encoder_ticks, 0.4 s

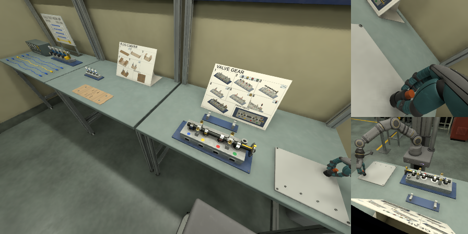R joints 54 45 22 69 17 45 -61, 547 -295 34, 0 0 -100, 99 17 0, 16, tips 13 23 104, 20 51 105, 6 51 105. Torso joints 452. Base. Camera 10 198 596, 61 35 -71, 49 -87 0
2659,2564,2301,2834,2247,2556,1359,16,13,23,104,20,51,105,6,51,105,452,0,0,2048

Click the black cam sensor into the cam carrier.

2658,2553,2299,2827,2246,2571,1367,0,15,43,98,18,40,102,5,43,101,452,0,0,2048
